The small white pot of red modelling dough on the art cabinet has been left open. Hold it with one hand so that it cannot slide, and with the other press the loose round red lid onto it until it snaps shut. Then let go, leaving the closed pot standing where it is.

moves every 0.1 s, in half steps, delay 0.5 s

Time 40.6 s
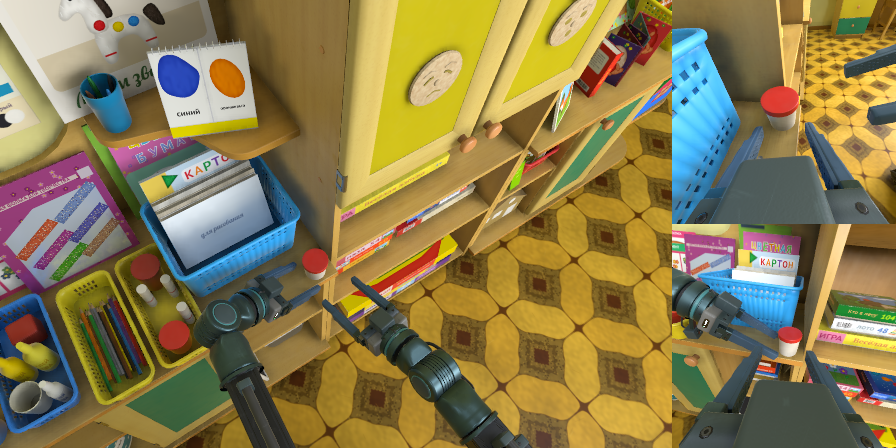C560 R509729345439533572576500565063e563708280 L492743356558555560572500430060e467708295

hold
L500496498500500500500
hold
hold
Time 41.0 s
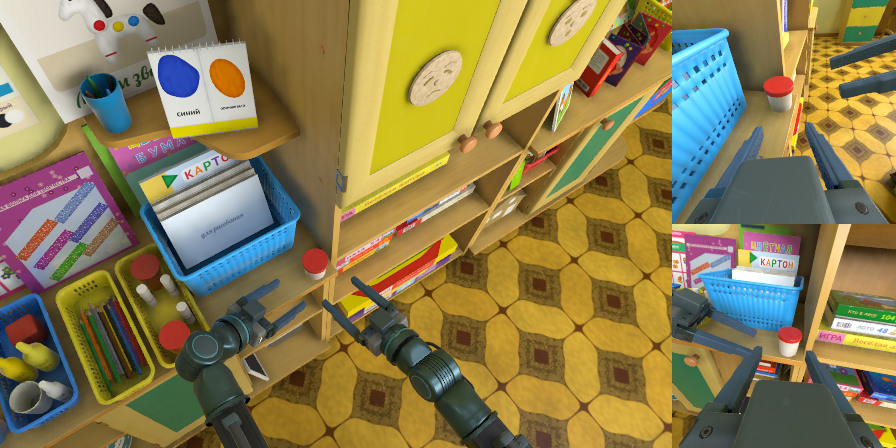C560 R509729345439533572576500565063e563708280 L485741347556551565576500435060e464708284

hold
hold
hold
hold
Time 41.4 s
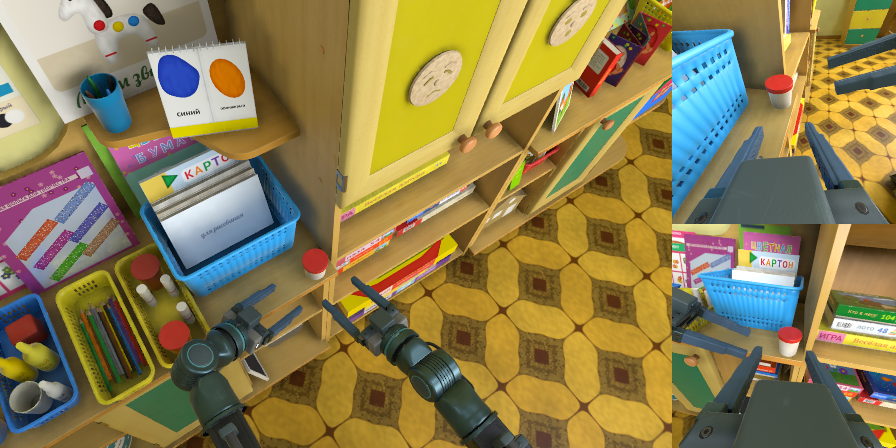C560 R509729345439533572576500565063e563708280 L485741345556551566576500436060e463708283

hold
hold
hold
hold
